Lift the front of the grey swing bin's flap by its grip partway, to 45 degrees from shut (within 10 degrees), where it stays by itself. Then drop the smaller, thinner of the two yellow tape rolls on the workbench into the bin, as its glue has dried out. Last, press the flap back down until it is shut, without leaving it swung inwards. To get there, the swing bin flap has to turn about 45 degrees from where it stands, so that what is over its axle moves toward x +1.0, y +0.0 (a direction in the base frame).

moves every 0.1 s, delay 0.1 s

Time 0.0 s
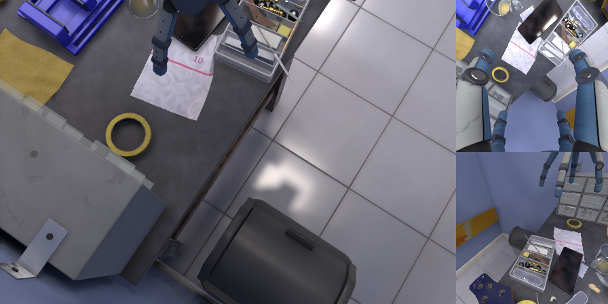C578 R490638326500600500583500445150t500414647i586500647m500586647r414500647e551596343

hold
R503502497500501500500t500504500i496500500m500496500r504500500
R507504493500503500500t500507500i493500500m500493500r507500500
R515507487500505500500t500510500i490500500m500490500r510500500
R522509481500507500500t500510500i490500500m500490500r510500500
R529512476500510500500t500509500i489500500m500489500r511500500
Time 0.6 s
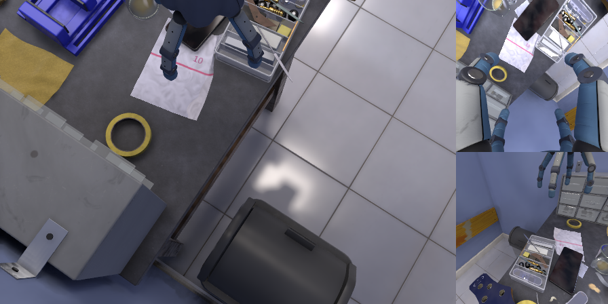C578 R494641322500600500580500440138t500423647i577500647m500577647r423500647e553598343

R533515471500512500500t500507500i489500500m500489500r511500500
R536517469500513500500t500505500i489500500m500489500r511500500
R537517468500513499500t500505500i489500500m500489500r511500500
R537516468499512499500t500506500i489500500m500489500r511500500
R537516467499512500500t500507500i489500500m500489500r511500500
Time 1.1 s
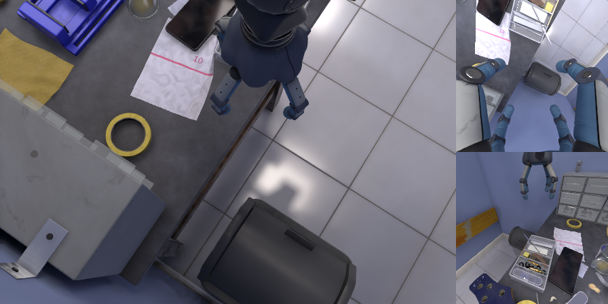C578 R512649306500600501565500424112t500433647i561500647m500561647r439500647e566603339

R537516468499513500500t500508500i489500500m500489500r511500500
R536516468499513500500t500509500i489500500m500489500r511500500
R536516468500513500500t500509500i488500500m500488500r512500500
R537517468500513499500t500509500i489500500m500489500r511500500
R537516468499513499500t500509500i495500500m500495500r505500500
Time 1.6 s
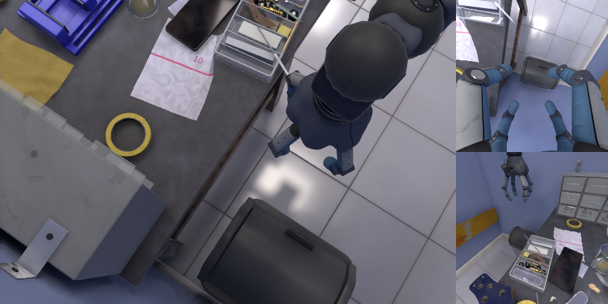C578 R532657289499600501545501411083t500446647i545500647m500545647r455500647e577606337

R536516469499513500500t500509500i496500500m500496500r504500500
R533515471499512500500t500510500
R529513475499510499500t500504499i491500498m500491498r509500498
R522510481499507499500t500514496i477500493m500478493r523500493
R515506487499505500500t500502500i501500500m500501500r499500500
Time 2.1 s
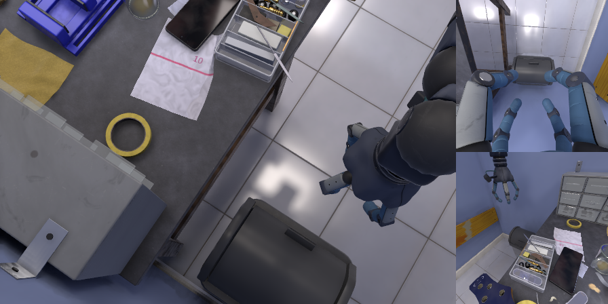C578 R550665274500600500525500403063t500458647i537500646m500537646r463500646e583606333

R508503492500503500500t500501500i506500501m500506501r494500501
Rt500496502
Rr494500501
hold
hold
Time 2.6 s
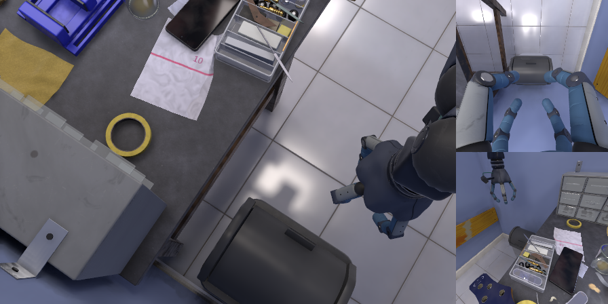C578 R553667271500600500521500402062t500460647i539500646m500539646r461500646e584606331

R500501500
R500504500e500504501
R500508500e500509501
R500512501e500514501
R500516500e500517501
R500520500e500520500
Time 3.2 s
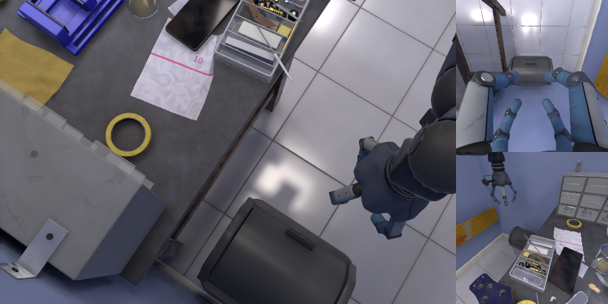C578 R553670271500600500522500402063t500460647i539500646m500539646r461500647e584609331

R500523500e500521500
R500527500e500521501
R500526500e500521501
R500522500e500521500
R499520500e500521500
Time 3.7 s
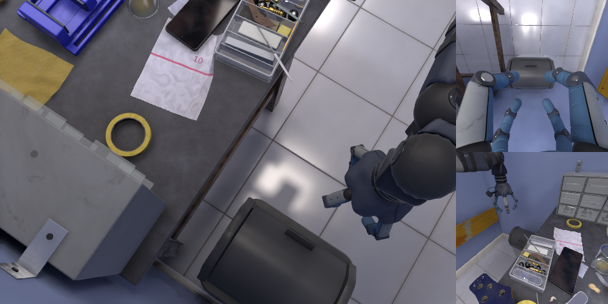C578 R553683272500600500522500402063t500460647i539500646m500539646r461500647e584620331

R500520500e500521501
R500521500e501521501
R500520500e500521500
R500521500e500521500
R500520500e500521500
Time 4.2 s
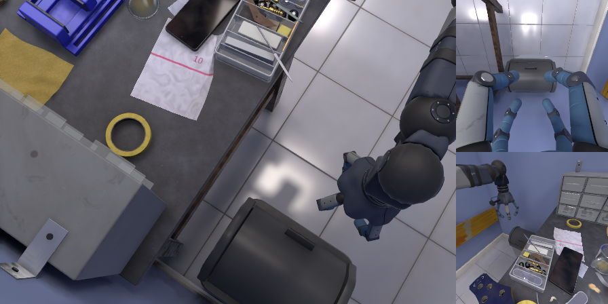C578 R553694272500600500522500402063t500460647i539500646m500539646r461500647e584631331

R500521500e501521501
R500521500e500521500
R500520500e500521500
R500521500e500521500
R500521500e500521500
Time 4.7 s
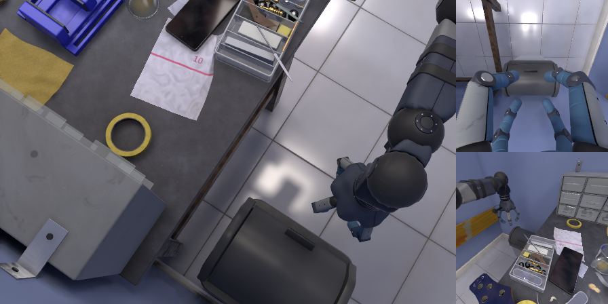C578 R553705272500600500522500402063t500460647i539500646m500539646r461500647e584643331

R500522500e500521501
R500520500e500521501
R500521500e500521501
R500520500e500521500
R500520500e500521500
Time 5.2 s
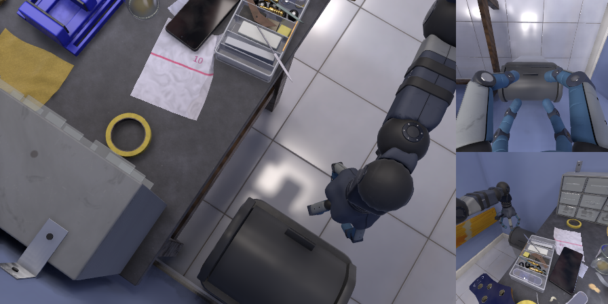C578 R553716271500600500522500402063t500460647i539500646m500539646r461500647e584654331

R500520500e500521500
R500522500e500521500
R500522500e500521500
R500521500e500521500
R500520500e500521501
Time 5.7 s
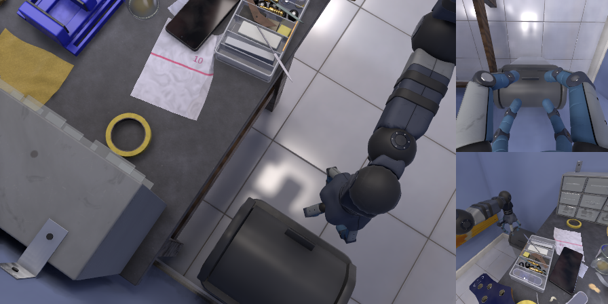C578 R553728272500600500522500402063t500460647i539500646m500539646r461500647e584665331

R500520500e501521501
R500521500e500521500
R500520500e500521500
R500516500e500521500
R500512500e500518500
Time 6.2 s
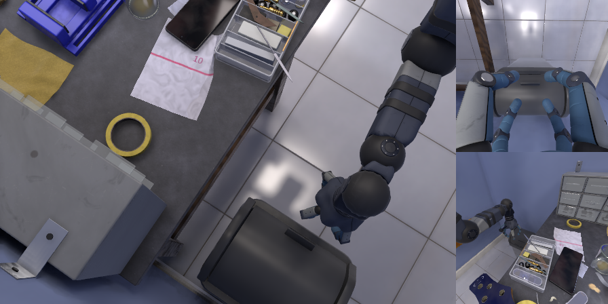C578 R553739272500600500522500402063t500460647i539500646m500539646r461500647e584677331

R500508500e500511500
hold
hold
hold
hold
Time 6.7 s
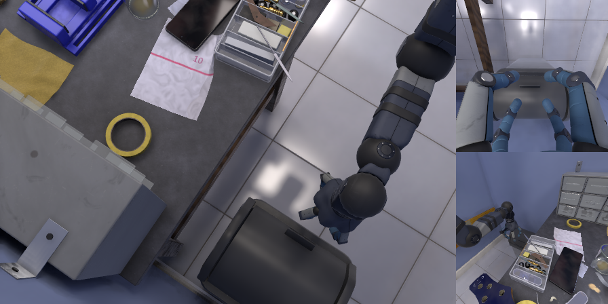C578 R553742271500600500522500402063t500460647i539500646m500539646r461500647e584682331

R499505499496501502500t500502500i499500500m500499500r501500500
R498510499491501504500t500505500i496500500m500496500r505500500
R497515500488501506500t500509500i492500500m500492500r508500500
R495518499486501508500t500505500i490500500m500490500r510500500
R495519497484501509500t500505500i496500500m500496500r505500500
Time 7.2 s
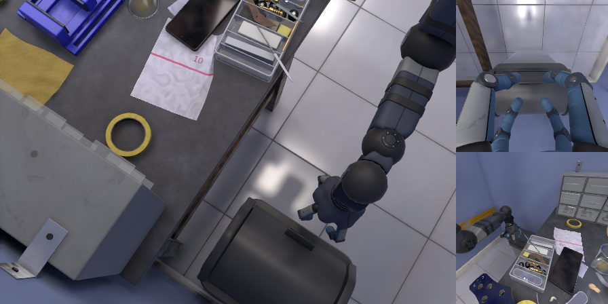C578 R552747271493599487520489403052t500466647i534500646m500534646r466500647e587683336

R495519498483501510500t500505500i496500500m500496500r505500500
R496519498484501510500t500504499i497500499m500497499r503500499
R496519497484501510500t500508497i489500496m500489496r511500496
R495519497484501511500t500501500i498500500m500498500r501500500
R495520498485501511500t500503499i496500499m500496499r505500499
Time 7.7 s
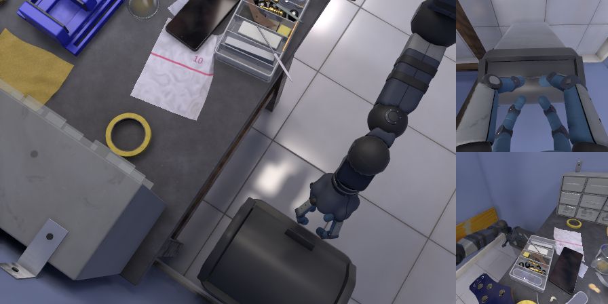C578 R548757268477589460523465409035t500474645i525500644m500525644r475500645e593686350

R495521497485500511500t500508498i491500497m500491497r510500497
R494520495485500511500t500498501i503500502m500503502r497500502
R495520494488500510500r495500502
R495518493491499508500
R493516490494499505500
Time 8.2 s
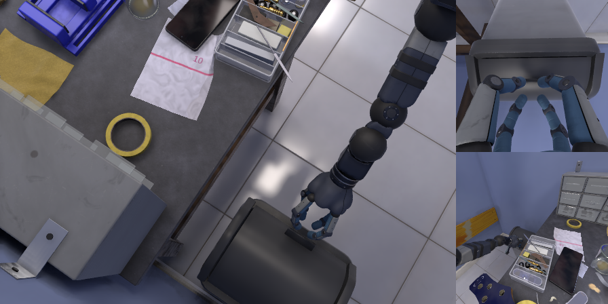C578 R545767265461571441531450419036t500473646i526500646m500526646r475500646e595687353

R492514489497500502500i501500500m500501500r498500500
R492512490499500501500
R494510491
R497506495
hold
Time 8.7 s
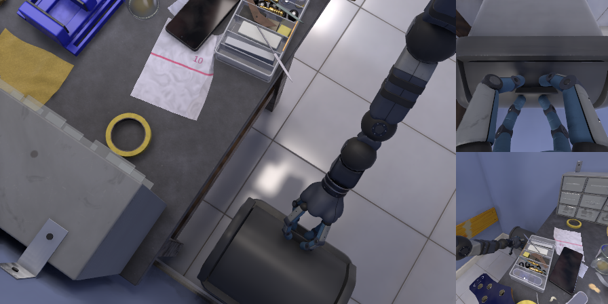C578 R541773260459567438533447422040t500472647i528500647m500528647r472500646e590685343

hold
Rt500502500i498500500m500498500r501500500
Rt500505500i495500500m500495500r505500500
Rt500505500
Rt500505500i495500500m500495500r505500500
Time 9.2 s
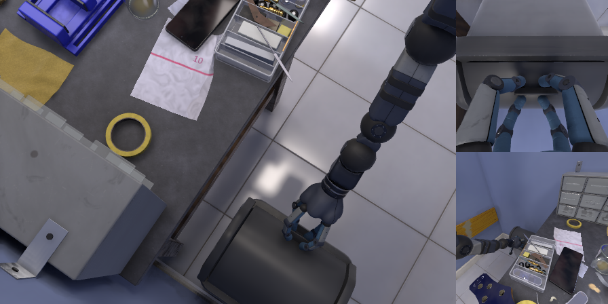C578 R541773260459567438533447422034t500475647i525500647m500525647r474500647e590685342

Rt500505500i495500500m500495500r505500500
Rt500505500i495500500m500495500r505500500
Rt500505500i495500500m500495500r505500500
Rt500505500i494500500m500495500r505500500
Rt500505500i494500500m500495500r505500500
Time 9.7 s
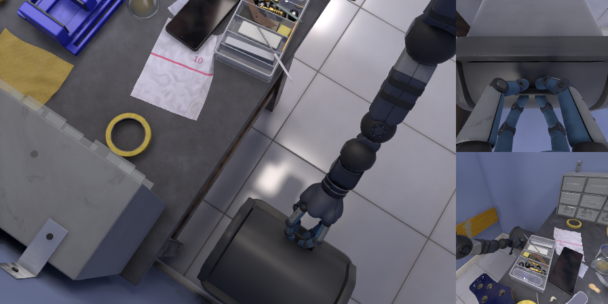C578 R541773260459567438533447422020t500482647i518500647m500518647r481500647e590685342

Rt500505500i494500500m500495500r505500500
Rt500505500i494500500m500494500r505500500
Rt500505500i494500500m500500499r506500500
Rt500502499i494500499m500501499r501500499
Rt500504497i493500496m500492496r507500496
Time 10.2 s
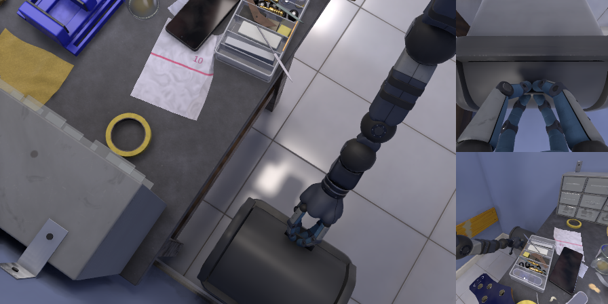C578 R541773260459567438533447422010t500488647i512500648m500515647r486501648e590685342

Rt500509494i486501491m501482492r515499491
R500500500t500515491i479501486m501475486r523499486
Rt500515491i479502485r522498486
Ri479502486r520497487
Rm503479488r520496488
hold
Ri480503487
hold
R500497501503500498500
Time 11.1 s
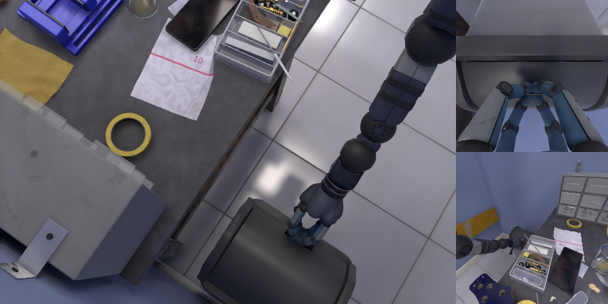C578 R541773260459567437533447422004t500490645i509499646m498511646r489502645e589685341

R501493501507500495500m504480487r520495488
R501488502510500493500
R500485502512500492500t500510495i486504492m505486492r513494493
R500483501514500491500i485504491m505485492r514494492
R499483500514500491500t500512493i483504489m506483490r516493490
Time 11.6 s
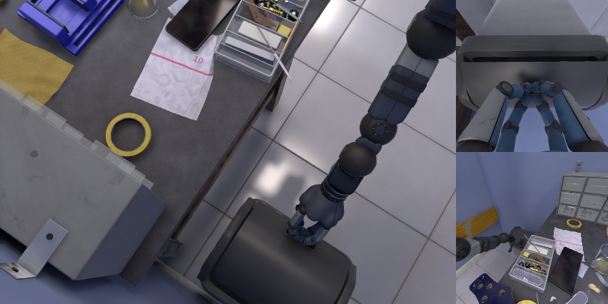C578 R542769260466578447529455415004t500490646i509499646m498511646r489502645e590685344

R499483499514500491500t500514492i480504487m505481488r519494489
R498483498514500491500t500515491i479504486m505480487r520493488
R497484497514500491500t500512493i482504489m506483490r517493490
R497484496514500491500t500510494i484504490m506485491r514492492
R496484495514500490500t500512493i482504489m506483490r516492490
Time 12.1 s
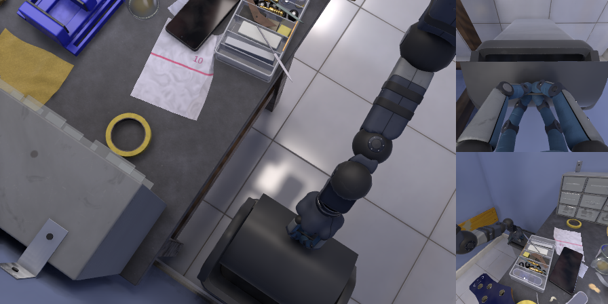C578 R542760260480593469523474406004t500490646i509499646m498511646r489502645e586683336

R495484495513500491500t500514492i480504487m506481489r518492489
R496487496511500493500t500515491i479505486m506480488r520492488
R497491497508500495500
R498496499505500497500m507480487
hold
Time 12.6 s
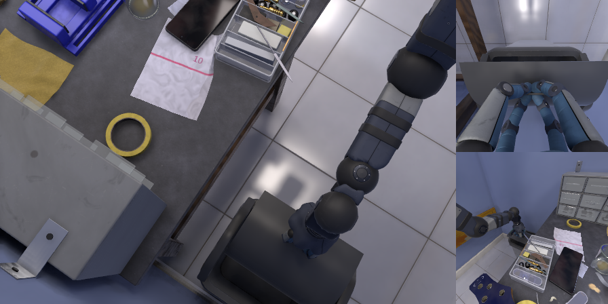C578 R540753258494599490520491402004t500490646i509499646m499511646r489501646e577676322

hold
Rt500511494i484503490m503485491r515497491
Rt500504498i494501497m502495497r505497497
Rt500499500i501500500m500501500r499500500
hold
Rt500499500i501500500
Rt500499500m501500500r500499500
R500500500t500497499i503500499m501502499r497499499
Rt500492500i509501500m501507500r492498500
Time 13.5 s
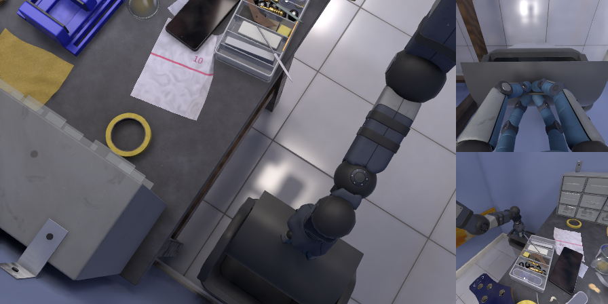C578 R540753258495599492520493402009t500488646i511499647m498513646r487502646e576676320

Rt500487500i514501500m502512500r487497500
Rt500487501i514501501m502514501r486498501
Rt500489501i513501501m501513501r487499501
Rt500491500i510500500m500510500r490500500
Rt500494500i507500500r494500500
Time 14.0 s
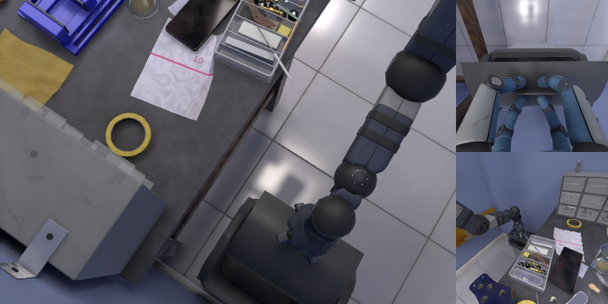C578 R540753258495599492520493402037t500473647i526500647m500526647r473500646e576676320

hold
hold
hold
R500498500
R500493500
R500485499
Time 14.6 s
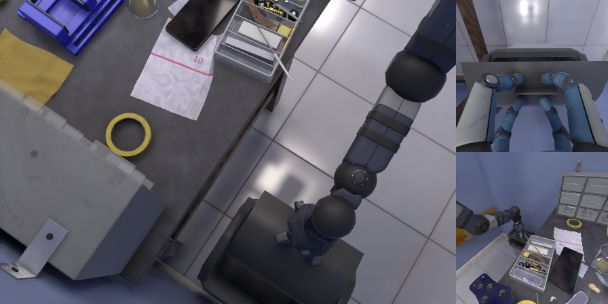C578 R540753258495599492520493402048t500468647i532500647m500532646r468500646e576676320

R499472500499501500500
R497461501
R491454505497504501500
R483451507495507503500
R477453510493510504500
